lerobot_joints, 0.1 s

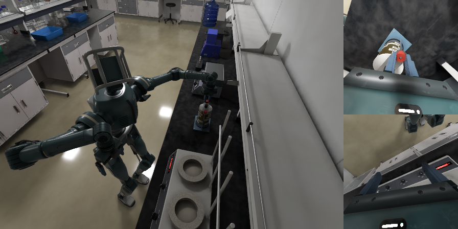R joints 7 114 26 127 -51 99 -136, 273 -314 343, 0 0 -100, 0 100 0, 110. L joints 84 70 -69 76 85 -105 -43, 461 509 211, -1 -1 -100, 74 68 -1, 23. Torso joints 429. Base. Camera 690 -592 1070, -31 66 -69, 89 46 4
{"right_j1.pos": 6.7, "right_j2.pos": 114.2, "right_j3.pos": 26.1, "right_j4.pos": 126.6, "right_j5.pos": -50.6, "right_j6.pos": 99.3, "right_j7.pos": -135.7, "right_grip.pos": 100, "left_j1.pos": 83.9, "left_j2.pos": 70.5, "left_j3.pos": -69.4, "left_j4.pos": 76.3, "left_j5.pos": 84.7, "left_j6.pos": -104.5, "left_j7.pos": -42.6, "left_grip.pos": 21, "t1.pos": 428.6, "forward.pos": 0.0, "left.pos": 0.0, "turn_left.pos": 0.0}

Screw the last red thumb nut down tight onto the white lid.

{"right_j1.pos": 6.6, "right_j2.pos": 114.0, "right_j3.pos": 25.9, "right_j4.pos": 126.8, "right_j5.pos": -50.9, "right_j6.pos": 99.1, "right_j7.pos": -135.7, "right_grip.pos": 100, "left_j1.pos": 83.6, "left_j2.pos": 70.5, "left_j3.pos": -69.3, "left_j4.pos": 76.9, "left_j5.pos": 84.4, "left_j6.pos": -103.8, "left_j7.pos": -69.7, "left_grip.pos": 0, "t1.pos": 430.4, "forward.pos": 0.0, "left.pos": 0.0, "turn_left.pos": 0.0}
